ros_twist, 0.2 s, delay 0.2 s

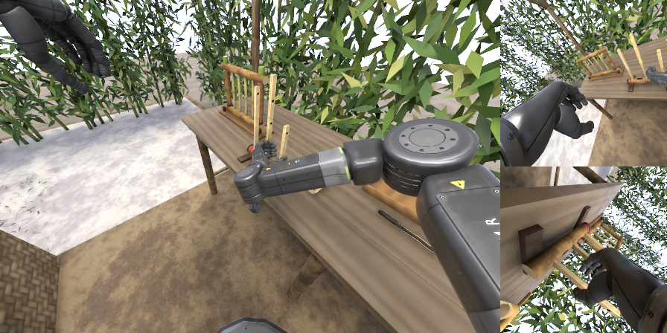R 623 -60 122, 62 -77 -15, 74 64 -21, 35, tips 15 22 125, 21 71 126, 4 71 126, -12 72 122, -27 74 109. L 462 299 412, 25 -4 -97, -95 17 -26, 35, tips 15 -22 125, 21 -71 125, 4 -72 125, -13 -72 121, -28 -74 110. Base. Camera 166 7 489, 73 5 -68, 6 -100 -1

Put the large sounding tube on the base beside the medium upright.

right_twist: {linear: {x: -0.104, y: 0.013, z: 0.091}, angular: {x: 0.36, y: 0.11, z: -0.06}}
right_gripper: {position: 0.035}
right_thumb: {thumb_x: 0.000, thumb_y: 0.000, thumb_z: 0.000}
right_index: {index_x: 0.000, index_y: 0.000, index_z: 0.000}
right_middle: {middle_x: 0.000, middle_y: 0.000, middle_z: 0.000}
right_ring: {ring_x: 0.000, ring_y: 0.000, ring_z: 0.000}
right_little: {little_x: 0.000, little_y: 0.000, little_z: 0.000}
left_twist: {linear: {x: 0.000, y: 0.002, z: -0.001}, angular: {x: 0.00, y: 0.00, z: 0.00}}
left_gripper: {position: 0.035}
left_thumb: {thumb_x: 0.000, thumb_y: 0.000, thumb_z: 0.000}
left_index: {index_x: 0.000, index_y: 0.000, index_z: 0.000}
left_middle: {middle_x: 0.000, middle_y: 0.000, middle_z: 0.000}
left_ring: {ring_x: 0.000, ring_y: 0.000, ring_z: 0.000}
left_little: {little_x: 0.000, little_y: 0.000, little_z: 0.000}
cmd_vel: {linear: {x: 0.000, y: 0.000}, angular: {z: 0.00}}
